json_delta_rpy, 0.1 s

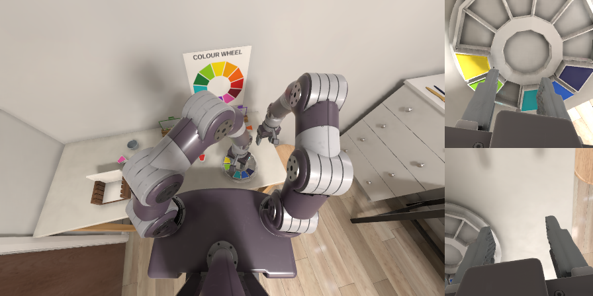R 433 -224 891, 0 -1 -100, 25 -97 1, 60. L 316 -78 864, 0 -1 -100, -54 -84 1, 46. Base. Head 0 60. Camera 9 -2 1560, 50 0 -87, 0 -100 0

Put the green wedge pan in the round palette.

{"right": {"position": {"x": 14.6, "y": 24.8, "z": -4.0}, "rotation": {"roll": -0.2, "pitch": 0.0, "yaw": -4.9}}, "left": {"position": {"x": 10.4, "y": 26.0, "z": -0.8}, "rotation": {"roll": 0.3, "pitch": 0.1, "yaw": 4.2}}}
